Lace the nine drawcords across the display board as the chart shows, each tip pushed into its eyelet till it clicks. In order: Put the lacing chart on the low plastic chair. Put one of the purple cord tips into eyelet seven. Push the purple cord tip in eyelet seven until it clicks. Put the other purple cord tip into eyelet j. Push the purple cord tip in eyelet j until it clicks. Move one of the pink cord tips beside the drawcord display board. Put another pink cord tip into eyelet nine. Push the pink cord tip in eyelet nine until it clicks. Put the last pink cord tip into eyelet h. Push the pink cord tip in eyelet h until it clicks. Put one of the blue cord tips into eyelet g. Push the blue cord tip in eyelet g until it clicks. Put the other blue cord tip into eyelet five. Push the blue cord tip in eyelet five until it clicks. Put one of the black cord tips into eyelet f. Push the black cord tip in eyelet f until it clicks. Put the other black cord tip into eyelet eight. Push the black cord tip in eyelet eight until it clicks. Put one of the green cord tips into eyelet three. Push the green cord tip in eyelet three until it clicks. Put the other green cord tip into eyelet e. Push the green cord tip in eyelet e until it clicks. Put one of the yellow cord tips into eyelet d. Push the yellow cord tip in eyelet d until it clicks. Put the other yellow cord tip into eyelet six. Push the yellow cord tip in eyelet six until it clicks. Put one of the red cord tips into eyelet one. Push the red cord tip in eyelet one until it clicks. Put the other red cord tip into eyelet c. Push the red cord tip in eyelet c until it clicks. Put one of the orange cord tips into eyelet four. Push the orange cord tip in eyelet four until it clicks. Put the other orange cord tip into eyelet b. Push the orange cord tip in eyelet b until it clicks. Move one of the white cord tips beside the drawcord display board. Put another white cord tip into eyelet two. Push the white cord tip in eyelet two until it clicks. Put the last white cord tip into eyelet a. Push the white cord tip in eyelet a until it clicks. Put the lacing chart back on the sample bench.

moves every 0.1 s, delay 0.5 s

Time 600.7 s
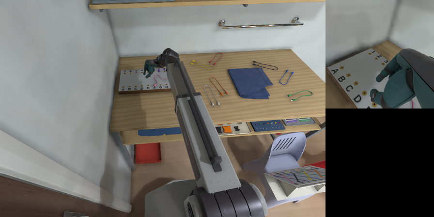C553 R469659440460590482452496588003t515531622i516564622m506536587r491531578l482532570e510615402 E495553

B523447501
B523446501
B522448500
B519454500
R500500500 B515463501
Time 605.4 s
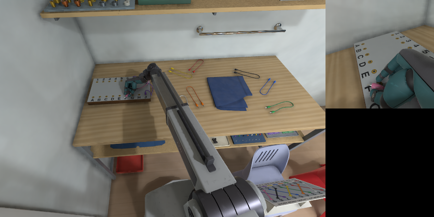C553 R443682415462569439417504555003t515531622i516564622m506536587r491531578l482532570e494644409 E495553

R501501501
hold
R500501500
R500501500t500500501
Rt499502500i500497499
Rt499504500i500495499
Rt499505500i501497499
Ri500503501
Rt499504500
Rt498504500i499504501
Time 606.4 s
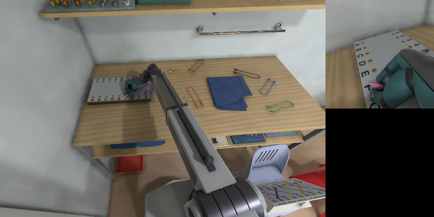C553 R443683415462569439417504555002t516532622i516562622m506536587r491531578l482532570e494644410 E495553

Rt499505500i500499500
Rt498505499i500496499
Rt498505499
Rt498501499i499500500
R501502501t499506497i501496499m500500498r500499498l501500499
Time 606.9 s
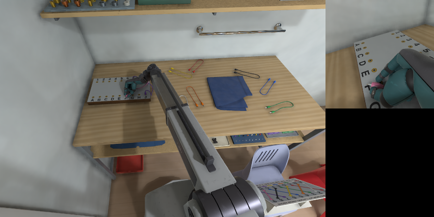C553 R443683415462569439417504555000t517536622i516564623m506536587r491531578l482532570e494645410 E495553

Rt499508497i501493499m500498496r500499496l501499496
R501501500m500498496l502499496
R501500500m500498496r500499496l502499496
Rm500498496r500499496l502500496
hold
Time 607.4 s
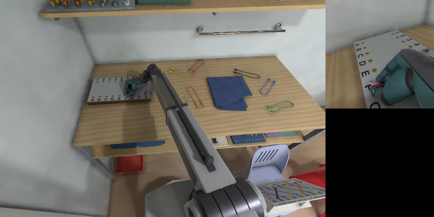C553 R443683415462569439417504555000t517538622i516562622m506536587r492531578l482532570e494645410 E495553

Rm501499496r500499496l501499496
Rm501499496r500499496l500500497
hold
Rm500499496r500499496l500500498
hold
R501499500m500499496r500500497
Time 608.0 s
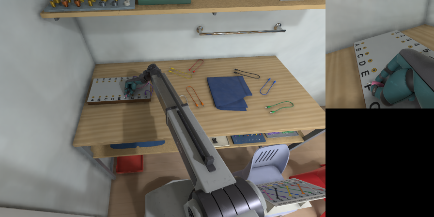C553 R443683415462569439417504555000t517539622i516562622m507533579r492529570l483531561e494645410 E495553

R501498500
R501497500t500505498i501495499m500500497
R500496501t500504499i500497500m500501500r500501499l501501502
R500493501m500501502r500501500l500501503
R501489500r500501501l500501504
R501482499500502500500m500500503r499500501
R501474499500505501500
R501466497501508502500
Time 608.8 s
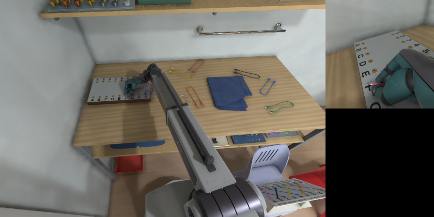C553 R443682415462569439417504555000t516539622i516561622m507533574r492529567l483531559e494644409 E495553

R501458496501511502500
R501452496501513502500
R501450495501514502500
R500450495501515502500
R500450495502515502500t501506498
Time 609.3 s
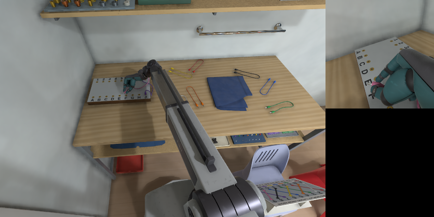C553 R443670415457570442421502561000t516538622i516561622m507533577r492529570l483531562e495634405 E495553

R500452495502515502500t501508497i501495499l501500501
R500455494502516502500i501494499m500500499r500500498l501500500
R500461494502517502500t501509497i501493498m500500498r500500497l501500499
R499471494502517502500t501508497i501492498m500500497l501500498
R499483494502517501500m500500497r500500496
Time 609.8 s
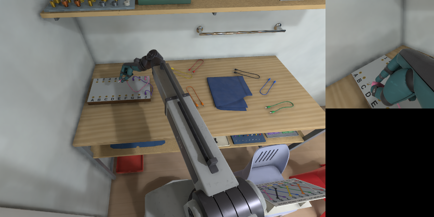C553 R442643413442570458440498580000t516539622i516561622m507533577r492529570l482531562e498611390 E495553

R499493494503517501500
R499505494503518501500
R499516494503518501500
R499528494503517501500
R499538494502517500500
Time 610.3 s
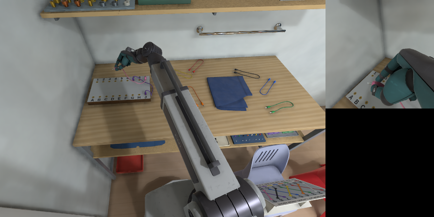C553 R441624410431570481468494595000t517540622i516562622m507533575r492529568l483531560e496597371 E495553

R499546494502517500500
R498550495502516499500
R498551495502515499500
R499552495502514499500
R499551495502514499500
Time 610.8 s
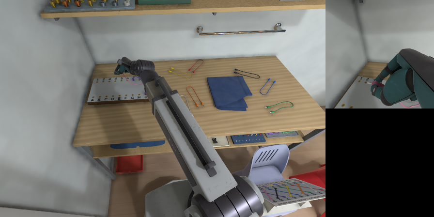C553 R440635408428569509501488599000t517540622i516562622m507533573r492529567l483531559e490608354 E495553

R498548496502513499500
R498542497501512499500
R499534498501510499500t501506498i501494499r500500498
R500525499501507499500t501507498i501493499
R500517500t500505499i500495499m500500501r500500499l501500501
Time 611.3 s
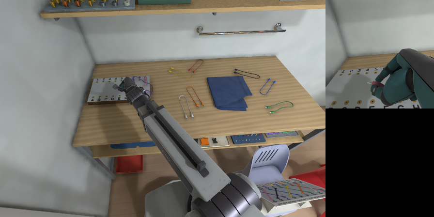C553 R439662405434568532528483594000t517540622i516562622m507533573r492529567l483531559e481631343 E495553

R501510501t500504499m500500503r500500501l501500503
Rt500505498i500496499r500500502
Rm500500503l500500504
hold
hold
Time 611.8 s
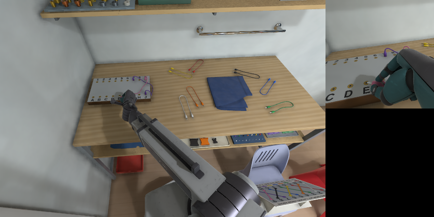C553 R438679404440568543542480589000t517539623i516561622m507533574r492529566l483531559e474645339 E495553

hold
Rm500501502r499500500
hold
hold
R501505503499501500500
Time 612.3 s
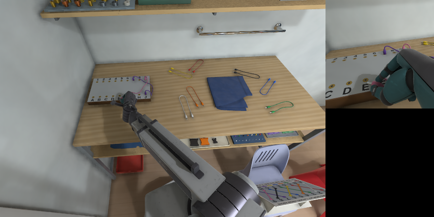C553 R438680404441568543542481589000t517539622i516562622m507533577r492529569l482531563e474646339 E495553

R501509505
R501508504
R501506502
R502506502
R502506502
Rt498503499
Rr500501500l501500501
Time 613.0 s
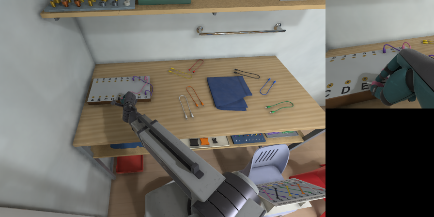C553 R438682406441569543542481589000t517539622i516562622m507534578r492529570l482531563e474648341 E495553

hold
Ri501495499
Rt498505498i501493498m500500501l501501501
R500502501t498510496i502489497m500499499r500500498l501500500
R500501501t498512496i501487497m500499496r500499496l501500497
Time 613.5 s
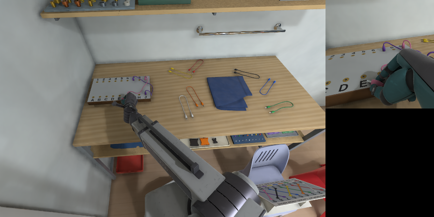C553 R438684406441568543542481589000t519540622i516563622m507534578r492529570l482531563e474649341 E495553

R500499501i502486497l501500496
R500497501t499511496m500499496r500499496
R501491501t499512495m500499496r500500496l501500497
R501485502t500510496i501493498m500499496r500500496
R502478504498499498500t500507497i500497499m500500498l501500500
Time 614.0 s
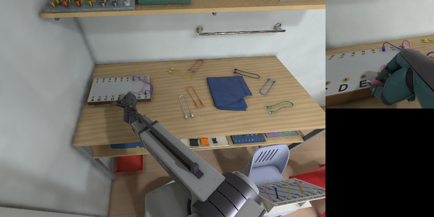C553 R438684406441568543542481589000t518540622i516562622m507533578r492530570l482531563e474649341 E495553

R503472507497497495500m500501501r499500500l501500502
R504468511496495492500t501508497m500501503r499500502l501500503
R505469515495494490500
R506472517494493489500m500500503l501501503
R506474516494492488500r500501500
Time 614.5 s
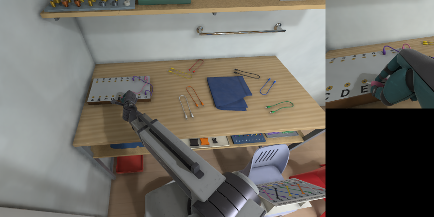C553 R439677407442570542542482589000t516538623i516561622m507532572r492529565l483531558e474643342 E495553

R506476516495492487500
R506478516495492487500
R507480516496491487500
R508482515496491487500
R510485514496492487500
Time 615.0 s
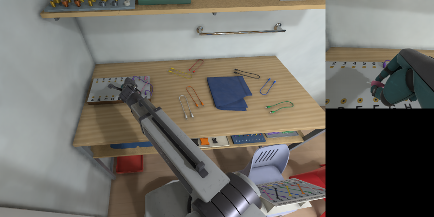C553 R442660414454585526526485595000t516538622i516561622m507533576r492530568l483531561e475624352 E495553

R512488513497492486500
R513490512498491486500
R514492511498491486500
R517494510499491486500
R519497509500491485500
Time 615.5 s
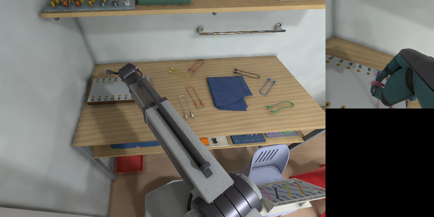C553 R446652421472595513509489599000t516538622i516561622m507533576r492530568l483531561e475609365 E495553

R520499508500491485500
R521501507500491486500t502509497i501493499l501500500
R523504506501491486500t502507498i501495499
R523506505502491485500t502508497i501494499
R521507503502491485500t501510497i501493499m500500498r500500498l501500500
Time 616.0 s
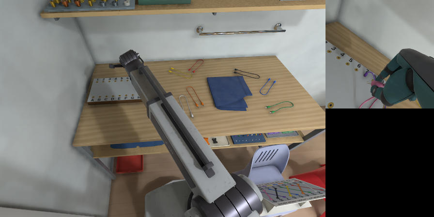C553 R456648426500600508486492599000t516538622i516561622m507533576r492530568l483531561e476603373 E495553

R518507501502490485500t501508497i501494499r500500497l501500499
R515508499503490486500t500507498i500495499m500500499r499500498l501500500
R511510497504490486500m500500501r499500499l501500501
R504511494505490486500r499500500
R496512490505490486500l501500502
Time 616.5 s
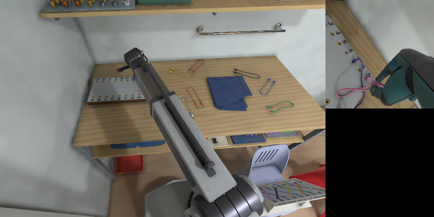C553 R468650428523597512469496595000t517538622i516561622m507533576r492530568l483531561e480604375 E495553

R487516485506489486500
R480519482506489487500
R478526482505491488500
R479532484505492490500
R487532490503495495500t501508497m500500501
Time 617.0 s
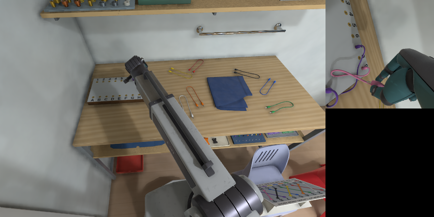C553 R472656426545586525451500587000t517538623i516561622m507533575r492530568l483531561e478611369 E495553

R495528495501498498500t501509496i501494498m500501500
R499521499t501511496i501492498m500500498r500500497l501500499
R500514500t501506498i501494499m500500499r500500498
Rt500505498l501500500
Rm500500501r499500500l501500502
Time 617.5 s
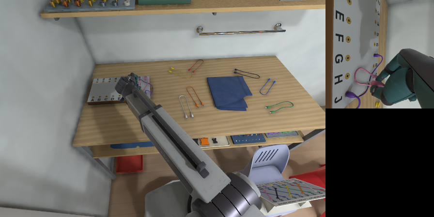C553 R462670418555572541438503578000t517538623i516561622m507533575r492530568l483531561e468627357 E495553

R501500501
Rt500507498m500500502
R501500501500499500500
hold
hold
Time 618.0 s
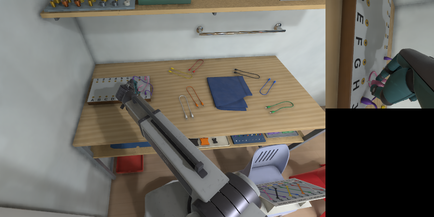C553 R461676417556572542437503578000t517539622i516562622m507533575r492530567l483531560e468633357 E495553

R501501500500500501500
R501502499501500502500
R501503500
R501504501
R501504501
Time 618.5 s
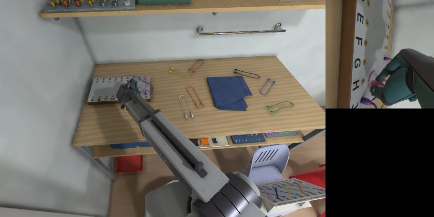C553 R461676417555572542437503577000t517538623i516562622m507533576r492530568l482530561e468633357 E495553

R501503500
R501503500
R501503501
R501502501
hold
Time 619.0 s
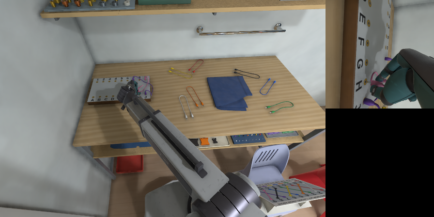C553 R461678417554572543437502577000t517538623i516561622m507533576r492530568l482530561e469634356 E495553

hold
hold
R501502501t502509497i501494499
R501503500t502511495i501492498m500500498r500500497l501500499
R501503500t502513495i501490498m500500496r500500496l501500498
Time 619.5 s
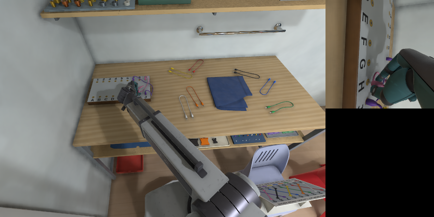C553 R461679417554572543436502577000t517538623i516562622m507533576r492530568l482530561e469635356 E495553

R501503501t502514494i502487497m500499496
R502503501t502515494i502484496m500499496r500500496l501501498
R502503501t503517493i503482495
R501503501t503519491i503481494m500500498
R501503501t503522490i504480494l501500500
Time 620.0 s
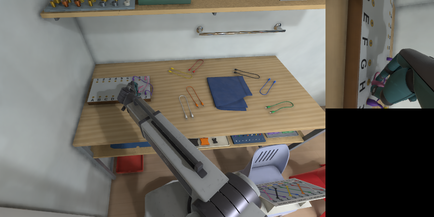C553 R461680417554572543436501577000t517540622i516562622m507533575r492529567l482530560e469636356 E495553

Rm500500499l501500500
Rt503521490i503479493
hold
hold
hold
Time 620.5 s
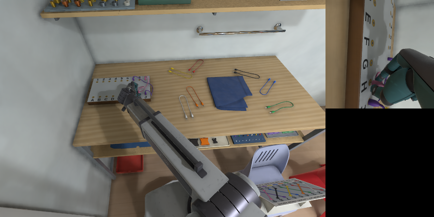C553 R461681417554572543436501577000t517540622i516561622m507532571r492529564l482531557e469637356 E495553

hold
hold
hold
R501501501t504523488i504476491
R501500501t503519491i503481494
